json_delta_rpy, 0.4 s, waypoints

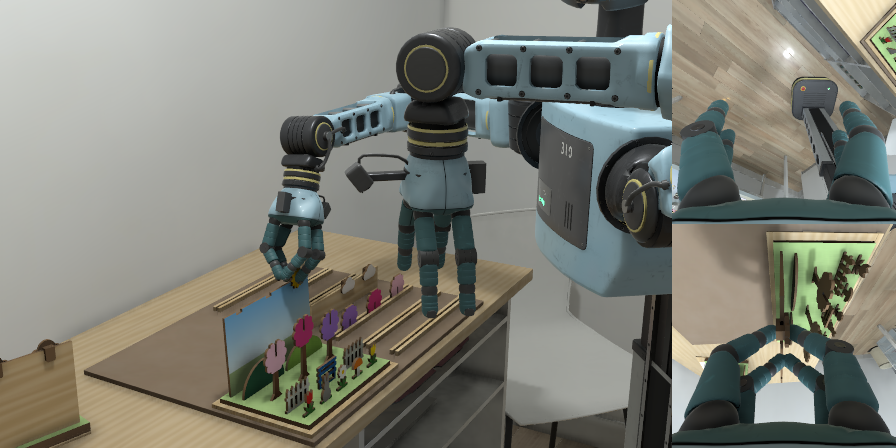R 482 -195 164, 18 35 -92, -80 59 7, 6, tips 19 -13 130, 19 9 131, -19 5 130, -19 -4 130. L 363 305 335, 0 0 -100, 0 -100 0, 112, tips 19 66 131, 19 -66 131, -19 -66 131, -19 66 131. Base. Camera 569 1188 676, -11 -95 -30, -99 12 -1

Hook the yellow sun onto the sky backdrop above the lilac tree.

{"right": {"position": {"x": -5.8, "y": 2.2, "z": -4.1}, "rotation": {"roll": -0.8, "pitch": -0.8, "yaw": 0.0}, "grip": 0.00, "thumb": {"thumb_x": 0.0, "thumb_y": 23.1, "thumb_z": -12.0}, "index": {"index_x": 0.0, "index_y": -38.9, "index_z": -31.9}, "middle": {"middle_x": 0.0, "middle_y": -34.7, "middle_z": -28.0}, "ring": {"ring_x": 0.0, "ring_y": 34.5, "ring_z": -28.8}}, "left": {"position": {"x": -0.2, "y": -0.1, "z": 0.1}, "rotation": {"roll": 0.0, "pitch": -0.1, "yaw": 0.0}}, "base": {"forward": 0.0, "left": 0.1, "turn_left": 0.0}}
